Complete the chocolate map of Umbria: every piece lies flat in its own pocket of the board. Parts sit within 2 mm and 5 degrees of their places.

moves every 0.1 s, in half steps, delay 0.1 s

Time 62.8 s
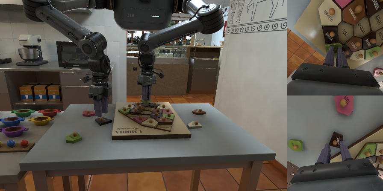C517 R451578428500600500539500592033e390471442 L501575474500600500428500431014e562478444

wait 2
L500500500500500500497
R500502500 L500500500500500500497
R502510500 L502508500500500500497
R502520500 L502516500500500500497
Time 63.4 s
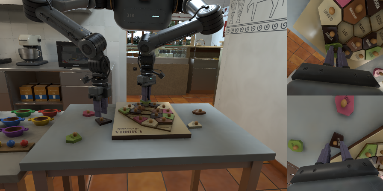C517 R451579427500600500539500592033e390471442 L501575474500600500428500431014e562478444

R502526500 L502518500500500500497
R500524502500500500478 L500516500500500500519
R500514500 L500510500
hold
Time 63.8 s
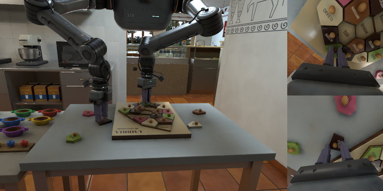C517 R452584428500600500539500592033e391474443 L501579474500600500428500431014e562480445

hold
hold
hold
R500496500 L500498500
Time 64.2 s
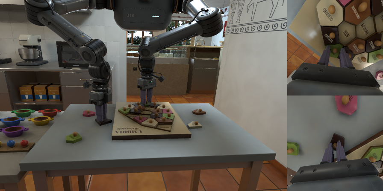C517 R452584427500600500539500592014e391474443 L501580474500600500428500431033e562480445

R502478500500500500496 L500486500
R509456498500498500500 L507472497
R537442489500490500500 L532472492
R569438479502484500500e550472463 L562480488
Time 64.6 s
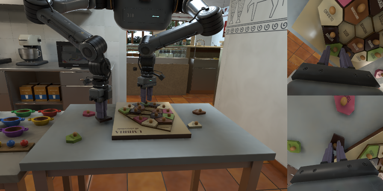C517 R452579428500600499538501592014e391472442 L501576474500600500428500431033e563478445

R597456473502476500500e583480454 L591492486
R611478467500472500500e603494456 L602498482
R619494469500470500500e613502464 L608500481
R619498467500470500500e618502473 L608500481
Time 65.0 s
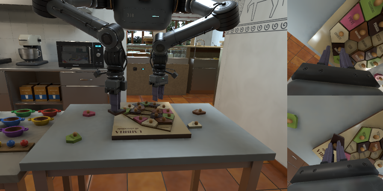C517 R471570422500600500522500597014e407468434 L519574470500600500428500431033e581473446

R619498467500472500500e618500483 L608500481
R617500467498472500500e620500492 L608500481
R615500466498470500500e622498502 L606500481e606478579
R610500469500472500500e620498512 L606502483e598482589
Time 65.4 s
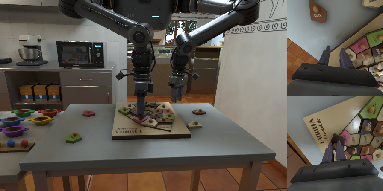C517 R497570415500600500500500600014e433469429 L543574466500600500428500431033e606465457

R591506476500478500500e602500519 L601508484e584488590
R563514480498484500500 L593514482e566496585
R531522488498492500500 L568518489500502500500
R511526496500496500500 L540520492
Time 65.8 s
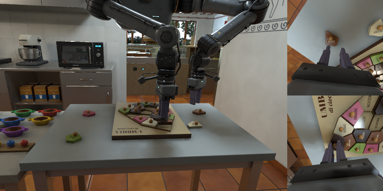C517 R517571409500600500483500598014e457469433 L565575462500600500428500431033e625463477

R500520498 L517516495
L504508499
R500502500
hold
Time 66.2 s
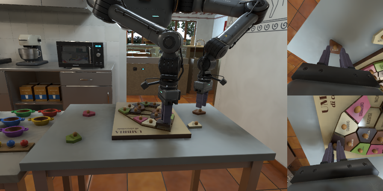C517 R519575408500600500481500598014e460471435 L571578461500600500427500431033e627463481

hold
hold
R498508500 L500512500
R498516502 L502522500
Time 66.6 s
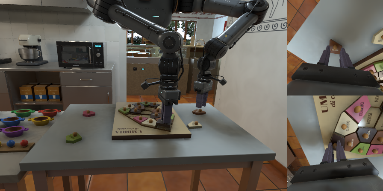C517 R519575408500600500481500598014e460471435 L571579461500600500427500431033e627463480

R498518502500498500500 L502526502
R500516500500498500519 L500524500500500500478
L500516498
R498504500 L498506500
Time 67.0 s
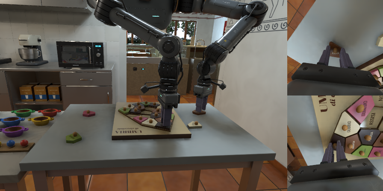C517 R519579409500600500480500598014e461473436 L571584461500600500427500431033e626466480

R498502500
hold
hold
R500498500 L500496500
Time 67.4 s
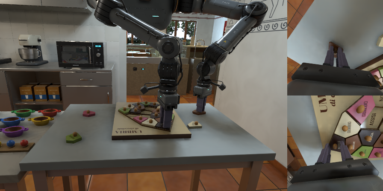C517 R519579409500600500480500598033e461474436 L571585461500600500427500431014e625467480

R498486500 L498478500500500500496
R492472498500496500500 L493456496500502500500
R467472493500482500500 L468442485500510500500
R437480487500466500500 L440438475500520500500e470478447
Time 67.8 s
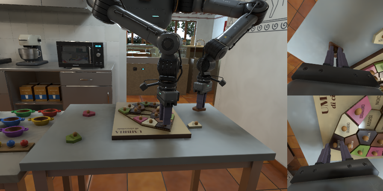C517 R517576409500600500477500597033e459472435 L569578461500600500426500432014e626464480

R407490483500454500500 L413456466500530500500e443488419
R396498481500446500500 L402478460500534500500
R389500482500442500500e412464482 L396494458500536500500
R389500482500440498500e415462487 L394500460500536500500
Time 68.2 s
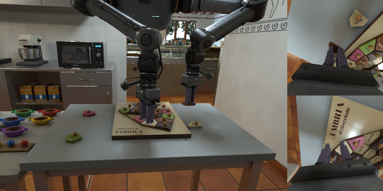C517 R497574405500600500444500583033e442466429 L550570453500600500413500451014e616462465

R390500480500440500500 L394500458500536500500
R390500480500440500500 L396500458500536500500
R391500482502440500500 L396500458500536500500
R389500482500440500500e422480511 L396498458500536500500
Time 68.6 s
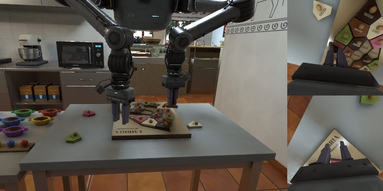C517 R473574400500600500413500549033e424458428 L528570444500600500403500477014e594465450

R390500480500440500500e419496516 L397498456500536500500
R390502480500442500500e422498521 L402500460500534502500
R395506483500444500500e430504523 L421506468500528502500
R406512483500448500500e440512525 L444512476500520500500
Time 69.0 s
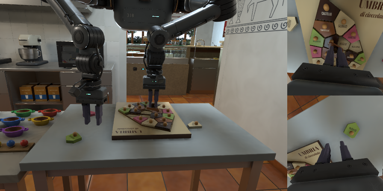C517 R448574396500600500400500506033e407456431 L505570435500600500400500503014e572466442

R431520488500460500500e461518519 L470522488500510500500
R456522493500476500500e482516511 L491526496498504500500
R482516496500488500500 L502520500
R496508499 L502510500
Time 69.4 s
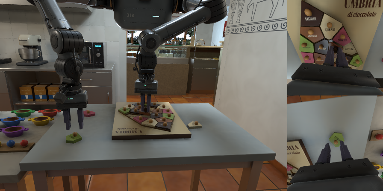C517 R435578394500600500402500481033e398459435 L500575433500600500401500511014e562468441

hold
hold
hold
R500510498 L498506500
R500522498 L498514498
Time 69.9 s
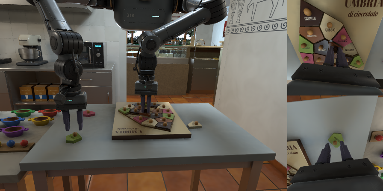C517 R435579394500600500402500480033e398459435 L500576433500600500401500510014e562469441

R500528500 L500520500
R500524500500500500478 L500518500500500500519
R500514500 L498510500
hold
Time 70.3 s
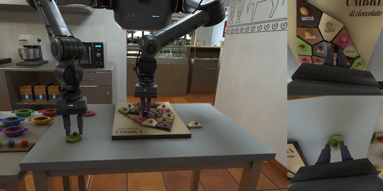C517 R435584394500600500402500480033e400463435 L499579432500600500401500510014e561471442

hold
hold
hold
R500496500 L502498500
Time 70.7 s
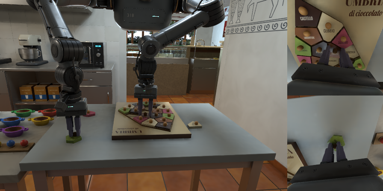C517 R435584394500600500402500480014e400463435 L499579432500600500401500510033e561471442

R502478500500502500496 L502486500
R505456503500506500500 L504474499
R520442514500520500500 L513472497
R537440528500538500500 L527480495502498500500
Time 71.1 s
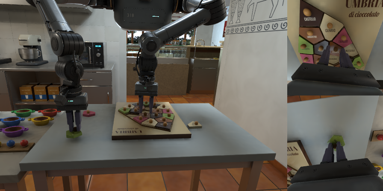C517 R436578394500600500401500484014e398460435 L500576432500600500401500510033e562469441

R553458541500552500500 L542490494e537480499
R562478547500562500500 L550498494500498500500
R565492552502566500500 L551500492
R567498552502568500500e522516492 L551500492500498500500
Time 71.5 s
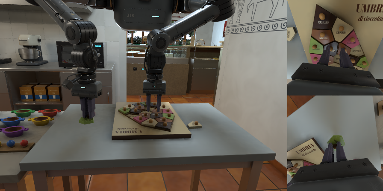C517 R448570403500600499403500525014e395458436 L509574431500600500400500509033e570466441

R565500550500568500500 L551500490
R565500550500568500500 L553502492500498500500
R565502552502568500500 L551500492
R565502552500568500500 L551500492500498500500
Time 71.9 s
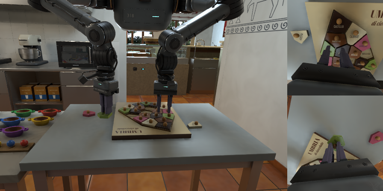C517 R462570415500600500428500570014e400463435 L521574429500600500400500507033e579464443

R565500550500568500500 L551500492
R565500550500568500500 L551500492500498500500
R565500550500566500500e548526493 L551500490500496500500
R565500552500566500500e552522494 L551500492
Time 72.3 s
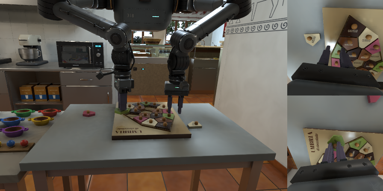C517 R476570426500600500472500596014e409470433 L532574427500600500400500506033e588462446

R565500550500568500500e559508490 L551500492500498500500
R565500550500568500500e566498487 L551500492500498500500
R565500550500568500500e569496490 L551500492500498500500
R561500549502564500500e569492492 L551500492500498500500
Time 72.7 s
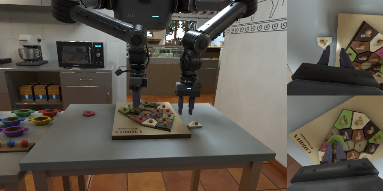C517 R491570437500600500522501598014e422473431 L543574425500600500400500504033e596461450

R551506539502552498500e555504499 L549506492500498500500
R535514528500538500500e538518506 L544514493
R517522516500522500500e523518507 L531520496500498500500
R507524506500508500500e509516506 L519520498
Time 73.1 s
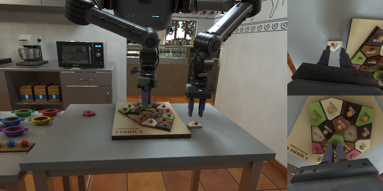C517 R501572445500600500554500584014e434474431 L553576424500600500400500503033e602460453

R500518500e501512504 L509514498
R500508500 L502508498
R500502500
hold
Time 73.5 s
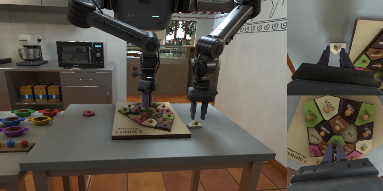C517 R501575445500600500556500583014e436476432 L555579423500600500400500502033e603461454

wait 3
R498506500500504500500 L499504504
R498510500500506500500 L496508507
R500514500 L496514509
R500514500500502500500 L499520506
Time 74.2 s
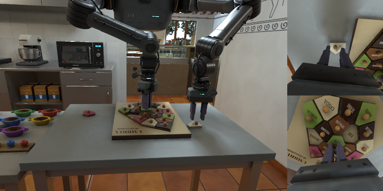C517 R501576445500600500558500582014e435477432 L555579424500600500400500502033e603462454

R500512500 L500522502
R500510500500500500519 L498520500500500500478
R500506500 L500512498
R500504500 L500504500
